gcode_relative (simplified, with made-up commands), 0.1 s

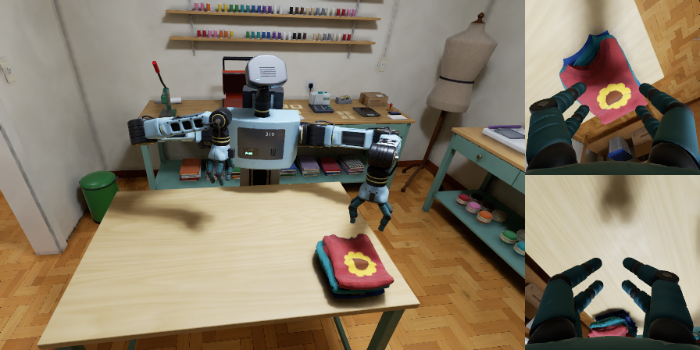R 334 -139 231, 13 -3 -99, -92 37 -14, 27, tips 18 -22 131, 19 22 131, -19 21 131, -19 -22 131. L 499 356 202, 13 2 -99, 44 90 7, 70, tips 18 43 131, 19 -43 131, -19 -43 131, -19 43 131. Base. Camera 1195 11 788, -85 0 -53, -2 100 4

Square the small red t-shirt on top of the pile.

T1 G91 G1 X0.0 Y0.0 Z0.0 A0.0 B0.0 C0.0 S26.6
T2 G91 G1 X-7.4 Y8.7 Z0.2 A-0.2 B-0.1 C1.0 S70.3
M100 (base) -0.1 0.4 -1.1
